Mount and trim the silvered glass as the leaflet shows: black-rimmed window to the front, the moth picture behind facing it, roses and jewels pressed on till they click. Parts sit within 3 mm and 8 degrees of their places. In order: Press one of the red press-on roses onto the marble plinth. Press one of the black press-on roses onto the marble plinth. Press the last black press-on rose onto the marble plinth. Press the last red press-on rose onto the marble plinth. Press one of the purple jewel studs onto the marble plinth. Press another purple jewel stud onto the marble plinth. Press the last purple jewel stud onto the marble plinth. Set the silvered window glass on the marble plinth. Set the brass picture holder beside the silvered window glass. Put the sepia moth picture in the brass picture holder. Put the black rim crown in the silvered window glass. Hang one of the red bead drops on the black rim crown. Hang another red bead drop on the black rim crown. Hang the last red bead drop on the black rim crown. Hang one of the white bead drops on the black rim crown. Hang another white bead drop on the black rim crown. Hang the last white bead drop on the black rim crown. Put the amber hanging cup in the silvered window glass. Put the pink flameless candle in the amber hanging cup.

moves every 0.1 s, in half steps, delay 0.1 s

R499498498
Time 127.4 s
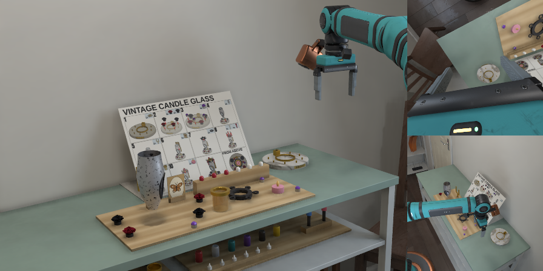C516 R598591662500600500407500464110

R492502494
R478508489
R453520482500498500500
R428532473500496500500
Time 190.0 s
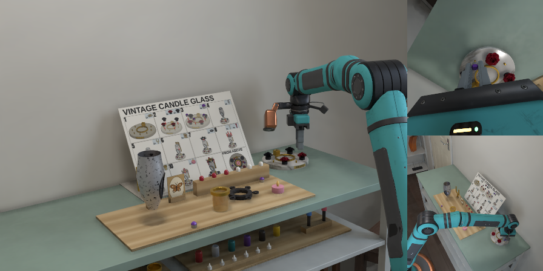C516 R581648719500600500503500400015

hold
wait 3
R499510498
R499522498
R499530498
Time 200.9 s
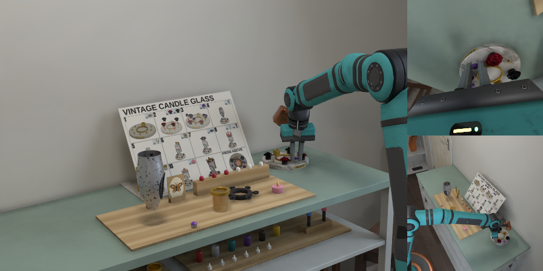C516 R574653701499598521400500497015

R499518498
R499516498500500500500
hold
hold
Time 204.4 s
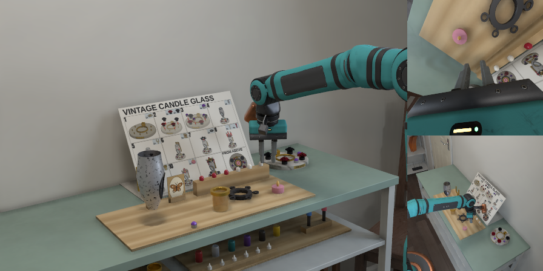C516 R543637649501599513400500504024

R408486372492506502500
R406488373494506502500
R407492375492506502500
R407500375492506502500
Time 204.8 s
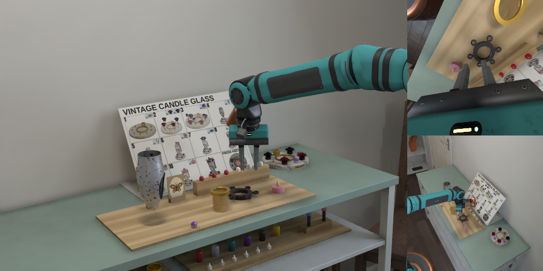C516 R527634627501600510400500508028

R405504377492504502500
R403512378492504502500
R402520380492504502500
R404532388492506502500
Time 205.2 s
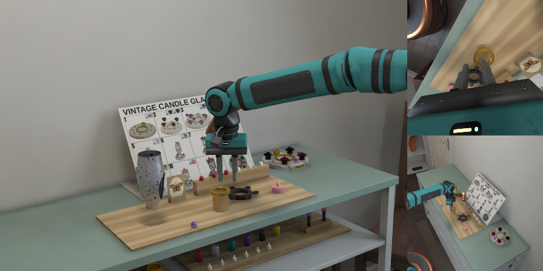C516 R510635605501600507401500510028

R409542397492504500500
R422546414492504502500
R437546432492502502500
R461540457
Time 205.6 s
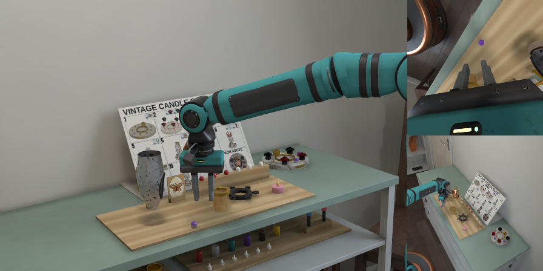C516 R494642587501600503401501513028

R479530477
R491518490
hold
hold
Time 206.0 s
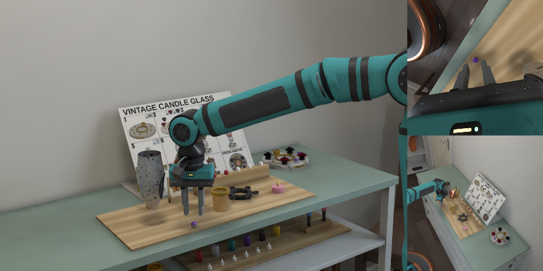C516 R488648581500600501401500514028

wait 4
R504498499
hold
hold
hold
R502514501
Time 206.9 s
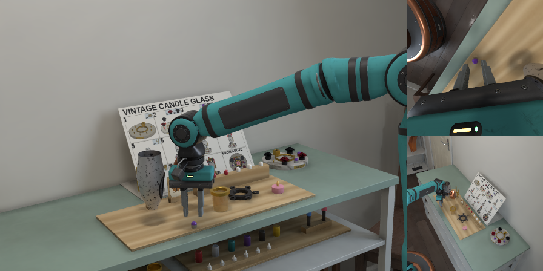C516 R488648581500600500401500514028

R502532501
R502542499
R504536499
R504520499
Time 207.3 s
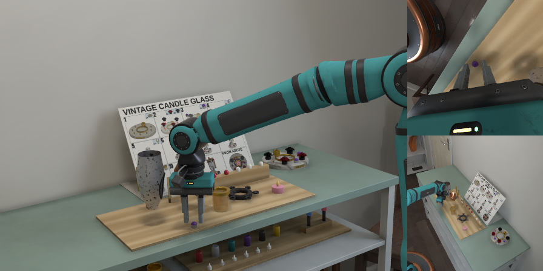C516 R488654581500600500401500514028

R504508499
hold
R501498498498502501472
hold
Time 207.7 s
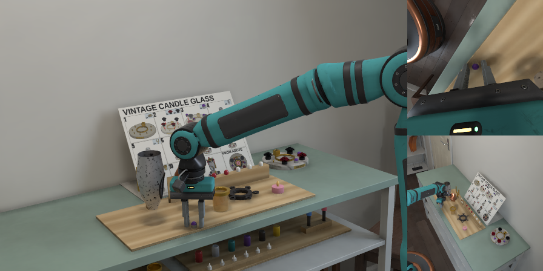C516 R488656581500600500401500514028

R502498499500500500500
hold
hold
R502496499
hold
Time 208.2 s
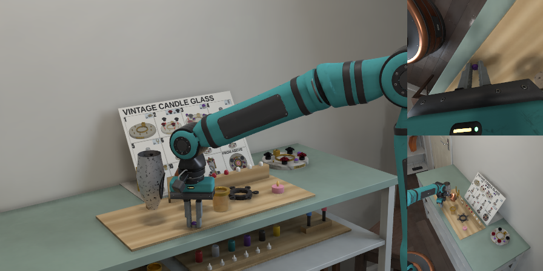C516 R488656581500600500401500514015

hold
R502480499
R502462501
R510440512500502500500
R521428529500504500500
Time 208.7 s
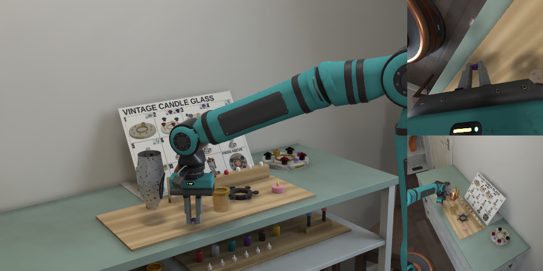C516 R488653581500600500401500514015

R539422558500508500500
R555424584500510500500
R567432606500510500500
R572444617500510500500
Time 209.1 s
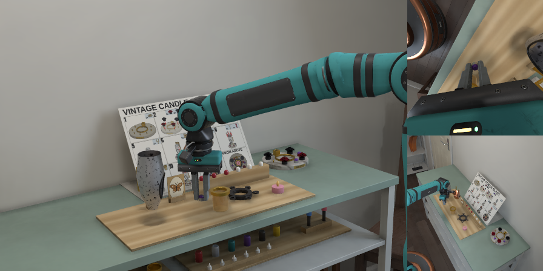C516 R495640592500600500402500519015

R574456623502510499500
R575466626502510499500
R576476630502510499500
R576484630501510498500
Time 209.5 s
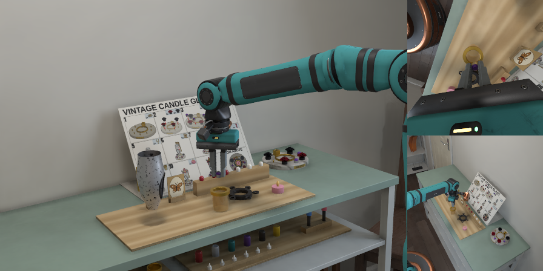C516 R507632614499600499403499525015

R577492632501508498500
R577498632501506498500
R577502632502506499500
R577506632
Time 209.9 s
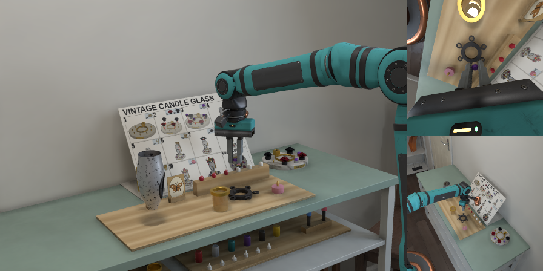C516 R520631637500600499404500530015

R577510632502504499500
R575514633502504499500
R574518631
R572522631
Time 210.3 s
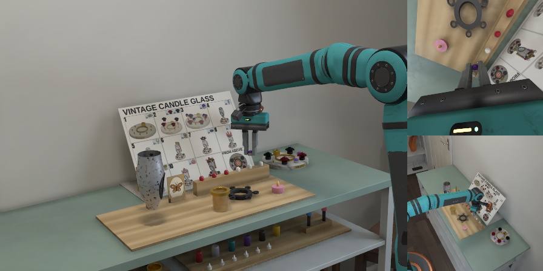C516 R533633661499600499405500532015

R572528629
R570532630
R564536625
R560540618502498499500
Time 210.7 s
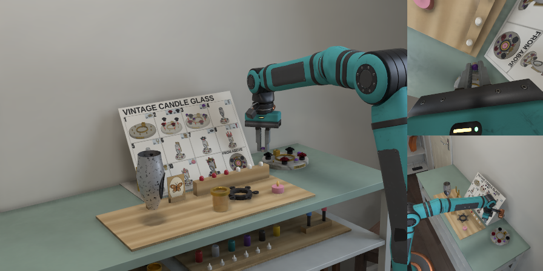C516 R545638684499600499405500533015

R550542598
R541540578
R525534551
R514526527
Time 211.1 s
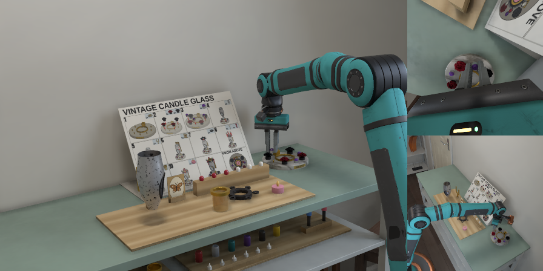C516 R554645701499600500405500532015

R507516510
R503506503
hold
hold
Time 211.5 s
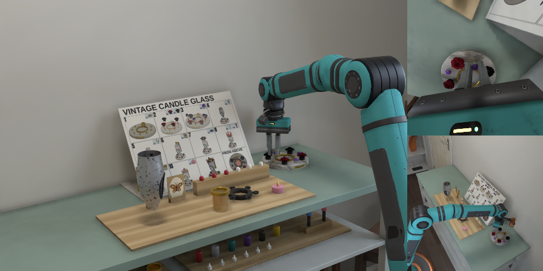C516 R555648703500600500405500532015

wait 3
R499496496
hold
hold
R499498498
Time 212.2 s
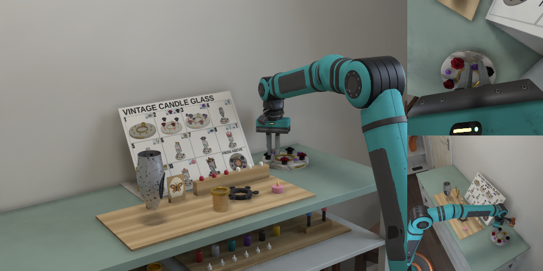C516 R555648703500600500405500532015

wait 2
R499510498
R499522498
R499528498
R501526498
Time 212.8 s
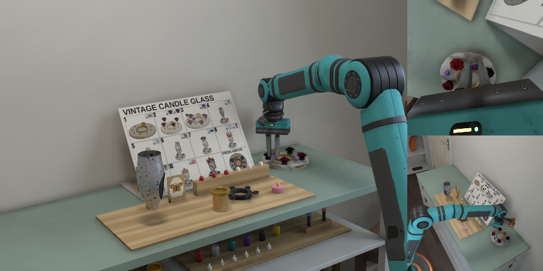C516 R555650703500600500405500532015

R501522498
R501518498
R500520500
R499516498
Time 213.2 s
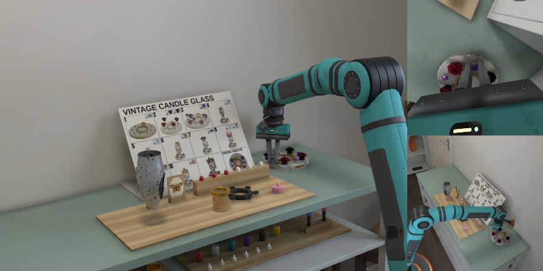C516 R555654703500600500405500532015

R499518498
hold
hold
hold
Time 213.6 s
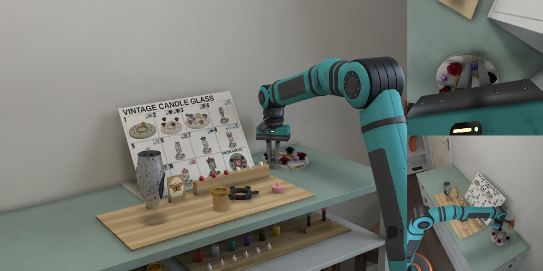C516 R555655703500600500405500532015

R499504498
R499494498
hold
R499492498500498500500
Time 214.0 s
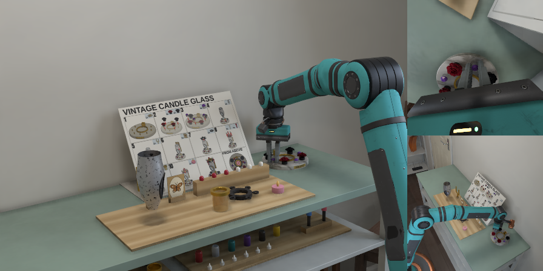C516 R555655703500600500405500532015

hold
hold
hold
R499494496
R499496496500500500510
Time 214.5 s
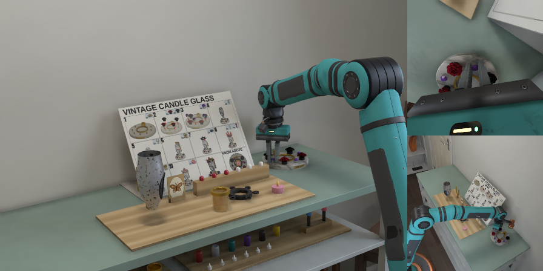C516 R555655703500600500405500531015

R499496498500500500506
R499498498
hold
hold
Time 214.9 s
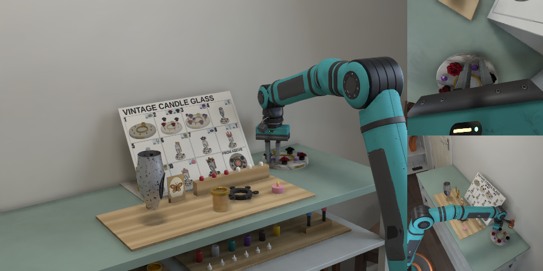C516 R555655703500600500405500531021

hold
R501480498
R500460494
R493438475
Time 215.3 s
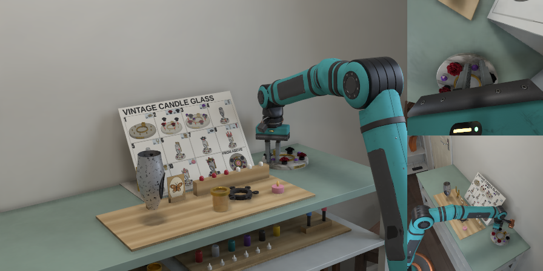C516 R555654703500600500405500531021

R482428449500498500500
R466424416500496500500
R453424391500494500504
R438426376
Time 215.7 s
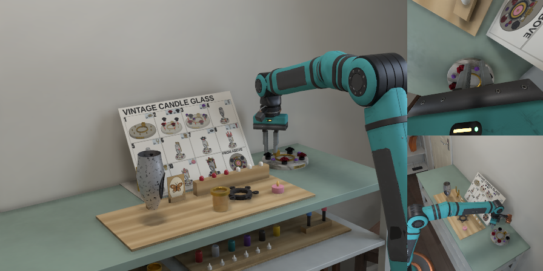C516 R551642693500600500404500529021

R431432372500496500515
R423438374
R417442376500496500516
R409442382
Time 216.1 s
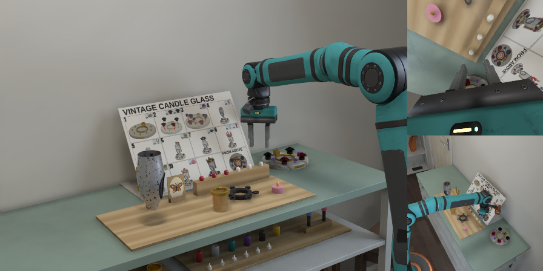C516 R539630671500600500404500527049

R405444383498498501516
R400448387
R398450388499502502514
R396450388
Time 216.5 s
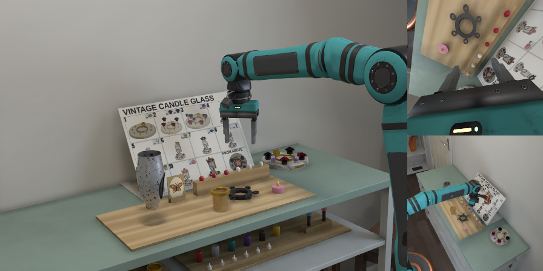C516 R522620651501600500403501526082

R394450389
R392450391498502501500
R391452392
R391456392498502501500
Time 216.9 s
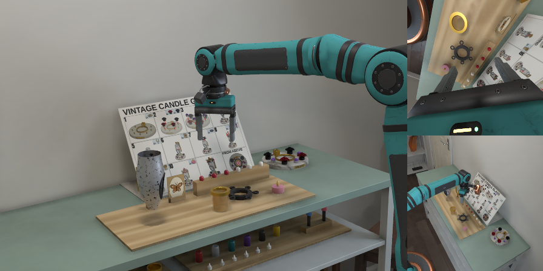C516 R503612631500600501404500527086

R391458392499502502500
R391460392499504502500
R389464392
R389472392498504501500
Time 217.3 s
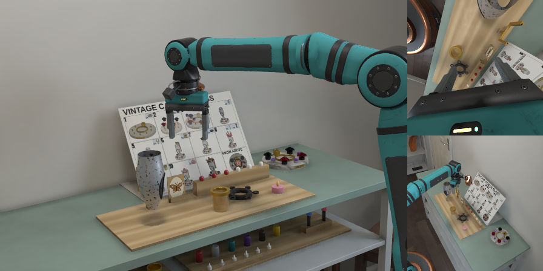C516 R483605613500600501404500529086

R394480397
R408490410
R425498426498502501500
R448508448
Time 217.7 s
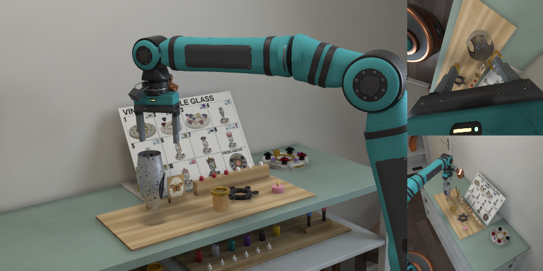C516 R465602595501600500405500530086

R470514467
R487512485
hold
hold
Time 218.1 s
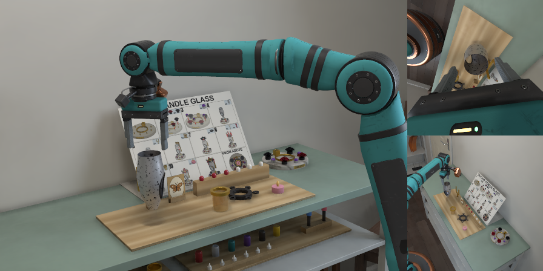C516 R460604590501600500405501531086

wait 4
R504496501
hold
hold
hold
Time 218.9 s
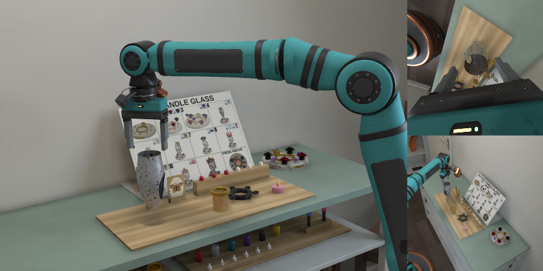C516 R460604590500600500405500531086

R503498497
hold
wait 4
R504512507
R506528513
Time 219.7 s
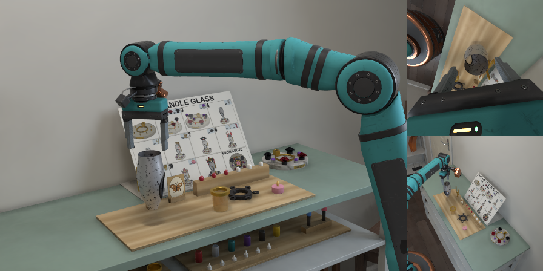C516 R460604590500600500405500531086

R506546515
R505554509
R505548503
R502536501
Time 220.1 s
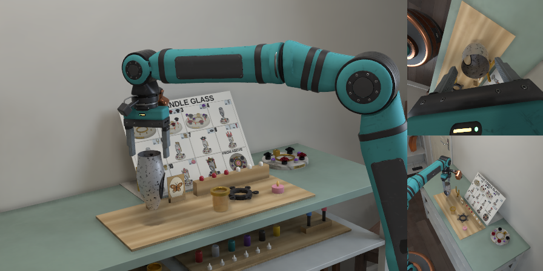C516 R460612592500600500405501531086

R504518499
R502506499
hold
R502498499501500502460
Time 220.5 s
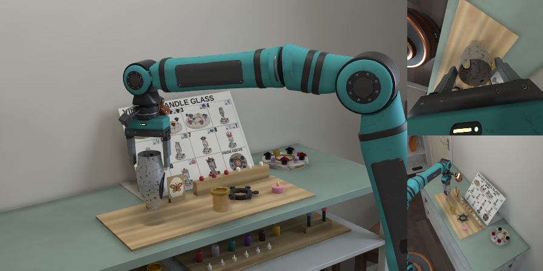C516 R460617592500600500405500531086

R502496499501500502460
R504496499500500500460
R504496499500500500490
R504496499500500500490
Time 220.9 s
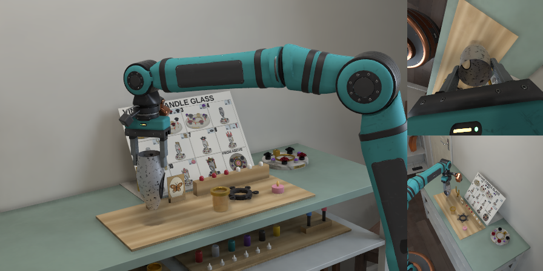C516 R460617592500600500405500531068

R504496499500500500490
hold
hold
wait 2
R502478499
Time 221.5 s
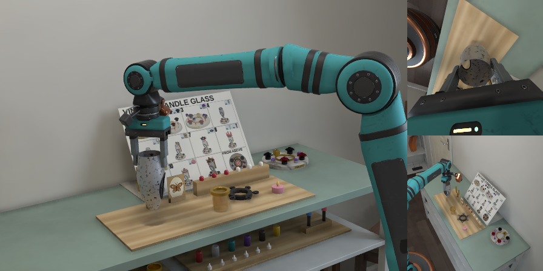C516 R461617592500600500405500531068

R504460501
R513442509500502500500
R526434520500506500500
R554436545500512500500
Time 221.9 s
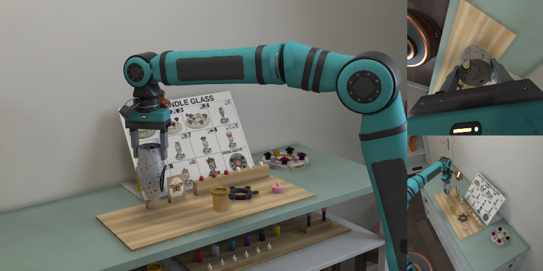C516 R462610593500600500405500532068

R580440569501518502500
R602450588501522502500
R611458598500522500500
R612466603501524498500
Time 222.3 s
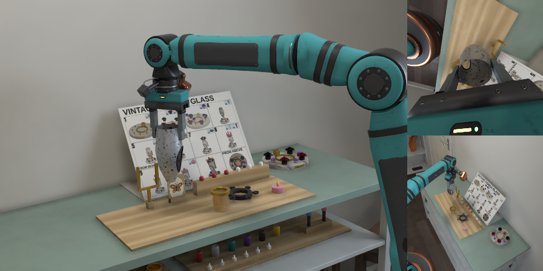C516 R475601606499600499409499542068

R611472606501524498500
R612474610502524499500
R612476610502524499500
R609480613502524499500
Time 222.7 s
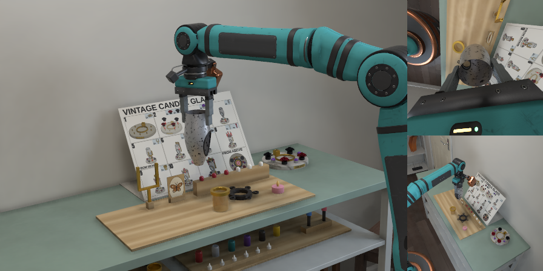C516 R494596625500600499416500555068

R605486616502524499500
R604490618500524500500
R604494620500524500500
R604496620499524498500
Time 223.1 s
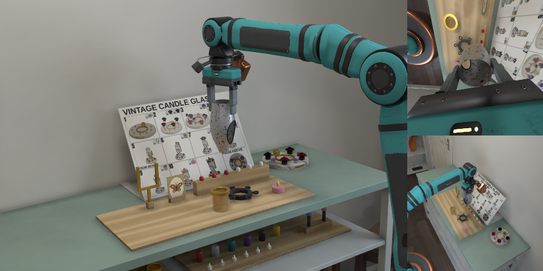C516 R513594645499600499425500566068

R603498621501524498500
R601502621501524498500
R601506621502522499500
R601508621502522499500
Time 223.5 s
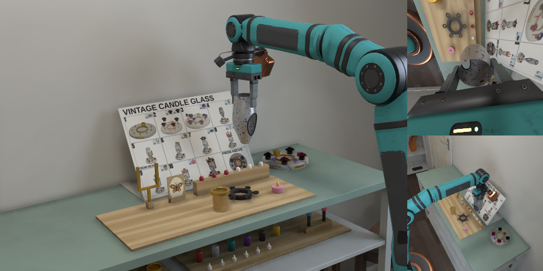C516 R530594667500600499436500577068

R601512621502522499500
R599514622500524500500
R599518622500524500500
R594522619500522500500
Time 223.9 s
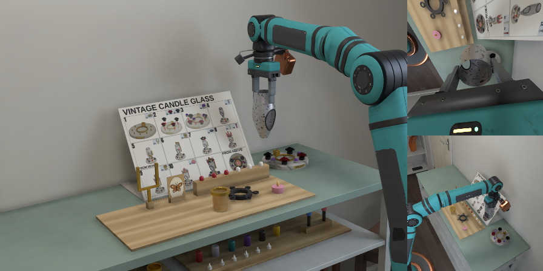C516 R548597688499600499447500585068

R590524612502520499500
R575526595501518498500
R561526576501516498500
R539526551
